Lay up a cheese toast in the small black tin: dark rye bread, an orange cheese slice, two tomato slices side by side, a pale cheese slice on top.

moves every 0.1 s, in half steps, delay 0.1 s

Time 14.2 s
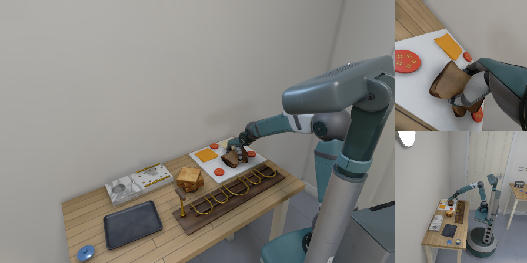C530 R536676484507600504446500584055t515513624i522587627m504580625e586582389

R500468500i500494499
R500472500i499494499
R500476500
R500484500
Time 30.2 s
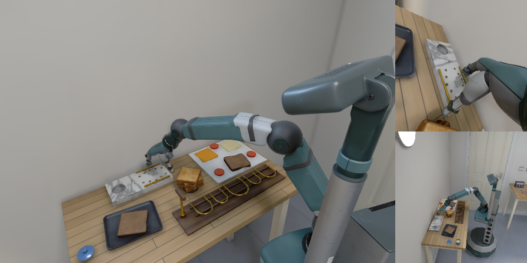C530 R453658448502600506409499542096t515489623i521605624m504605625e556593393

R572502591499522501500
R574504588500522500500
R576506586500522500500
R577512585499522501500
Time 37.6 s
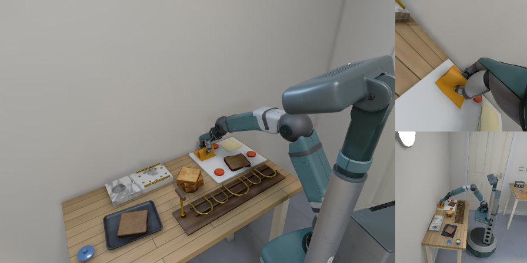C530 R502677497501600503440498580000t516541623i522557625m504556624e569593408

Rt500510497i499491497
R500498500m501496499
R494488495500498500500
R482474487500496500500
R469458478500492500500t500508497i499491497
R459446471500488497500t500507498i499492498m500497499
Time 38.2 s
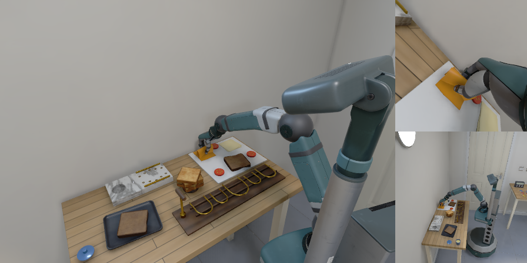C530 R500675496501600503439498579000t516541623i521558625m505555625e569593407

R445442459500486497500t500505498i499493498m500498499
R433446446500484500500i500494498
R425460433500480500500t500503499i500495498
R422474425501478499500t500502500i500496499m500499500
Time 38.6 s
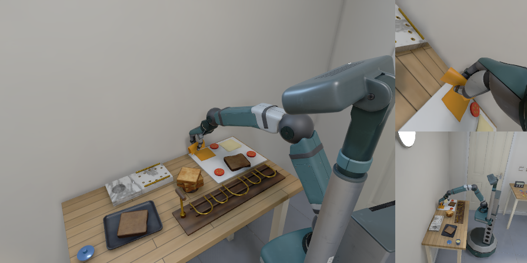C530 R489663488502600503431499572000t516540623i521557626m505555625e567591403

R421486421500478500500
R422492419500480500500
R422496419500480500500t499502500
R422496417500478500500t499501500i500497499
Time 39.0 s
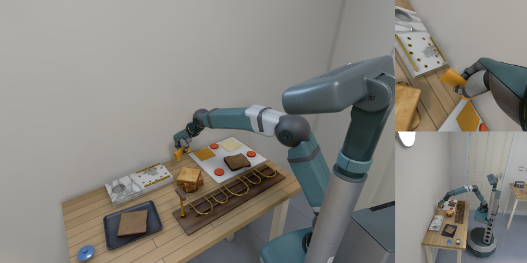C530 R470659469502600504419499559001t516540624i521557626m505555625e561592397

R426498412500478500500
R430498410500480500500
R434498409500480500500t499501500
R437500406500478500500i500498500
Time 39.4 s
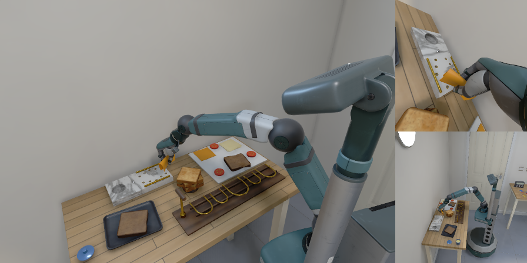C530 R455658451502600505411500545002t516539624i521556626m505555625e556593393

R442500403500478500500
R446502401500480500500
R448506400500480500500
R450510399500480500500i500498499
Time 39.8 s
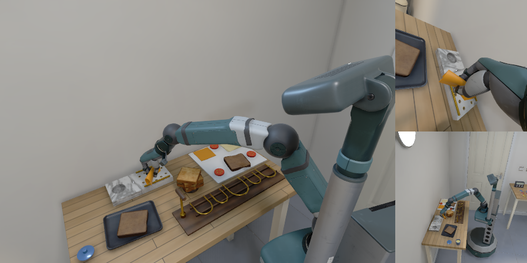C530 R443659431502600506405500530002t515538625i521556626m505555625e551595388

R455516398500480500500
R460522397501480501500
R465528401500480500500
R471530410500482500500
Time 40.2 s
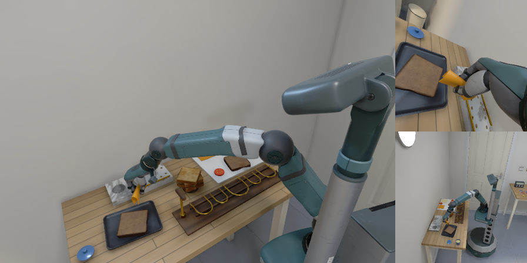C530 R433663409501600508401500515002t515538625i521556626m505555625e546597382

R478522432500488500500
R486514453500492500500
R493508472
R496504483499498501500
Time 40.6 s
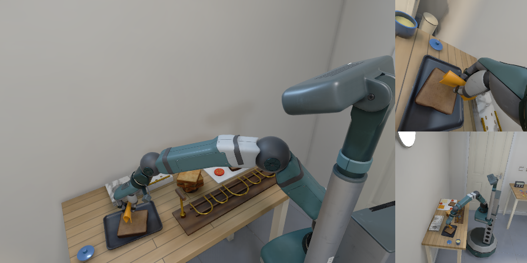C530 R429667397501600508400500507002t515538625i521556626m505555625e543598379

R498502490
hold
hold
hold
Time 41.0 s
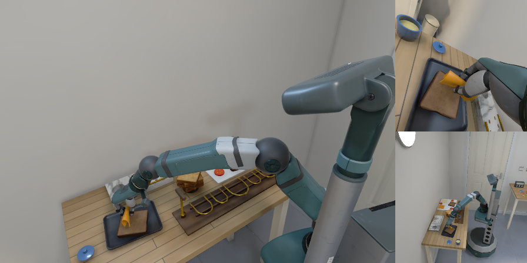C530 R429668395500600508400500507002t515538625i521556626m505555625e543598379

hold
R499510501
R499522501
R499524501
R499520501501498499500
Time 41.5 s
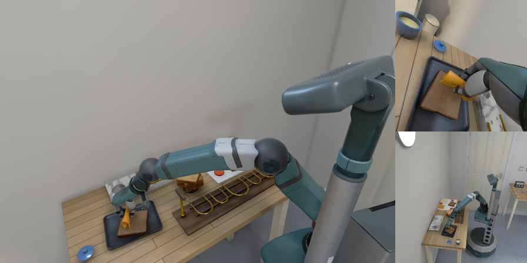C530 R428671395500600508400500507002t515538625i521556626m505555625e542599379

hold
R500504500500500500500
hold
R501498501
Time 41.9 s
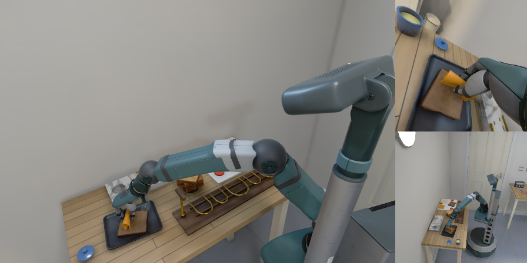C530 R428673395501600508400500506002t515538625i521556626m505555625e541599379

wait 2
R500500500
Rt500497500i500503501m499503501
R500498500t499478502i500522503m499522504
Rt500457500i500542501m499543502
R500496500t500455498i500544497m500545499
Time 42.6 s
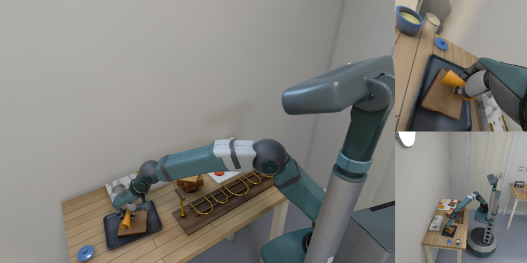C530 R428673396501600508400500506026t515527626i522568628m504567628e542599379

hold
Rm501514497
R500498500
R500496500
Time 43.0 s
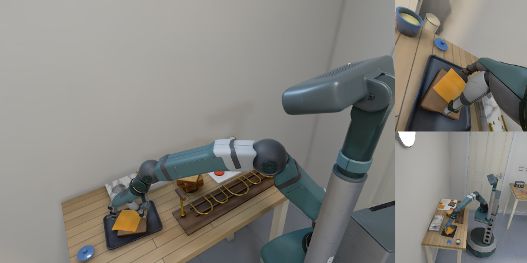C530 R428672396501600508400500506096t515489623i521601626m504605626e542599379

hold
hold
R503498500
R503496500
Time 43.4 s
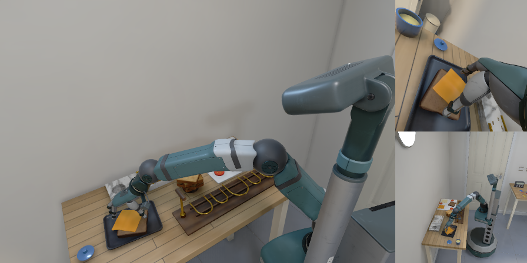C530 R428672395501600508400500506096t515488623i521601626m504606625e542599379

R500496500
hold
R500498500
hold
